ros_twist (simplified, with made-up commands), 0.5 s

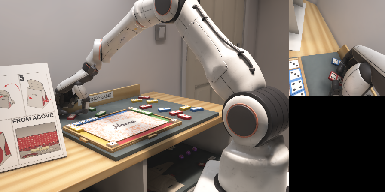R 749 -223 26, 1 0 -100, 95 32 1, 14, tips 24 42 154, 24 92 156, 9 62 106, -14 57 94, -31 55 85. Base. Camera 50 648 372, 39 -89 -24, -92 -40 -2

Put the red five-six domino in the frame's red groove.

twist: {linear: {x: 0.002, y: -0.001, z: -0.008}, angular: {x: 0.00, y: 0.00, z: 0.01}}
gripper: {position: 0.004}
thumb: {thumb_x: 0.000, thumb_y: 0.007, thumb_z: 0.000}
index: {index_x: 0.001, index_y: -0.015, index_z: 0.001}
middle: {middle_x: 0.000, middle_y: 0.000, middle_z: 0.000}
ring: {ring_x: 0.000, ring_y: 0.000, ring_z: 0.000}
little: {little_x: 0.000, little_y: 0.000, little_z: 0.000}
cmd_vel: {linear: {x: 0.000, y: 0.000}, angular: {z: 0.000}}
